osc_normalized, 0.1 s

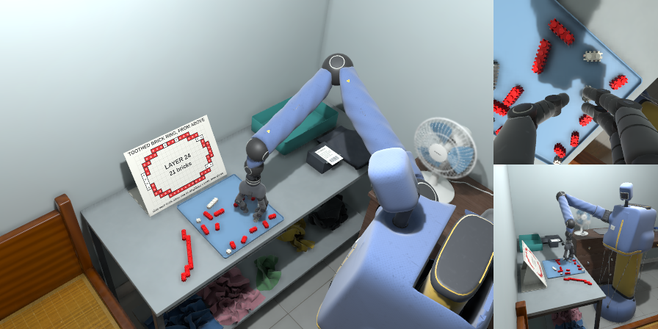R 645 -137 835, 0 0 -100, -93 -36 0, 22, tips 0 -23 177, 15 22 178, -15 22 178. Base. Camera -61 921 2320, 41 -59 -69, -80 -60 3

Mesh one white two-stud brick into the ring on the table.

[-0.032, -0.035, 0.000, 0.002, -0.004, 0.107, 0.71, 0.000, 0.000, 0.000, 0.000, 0.000, 0.000, 0.000, 0.000, 0.000, 0.000, 0.000, 0.000]
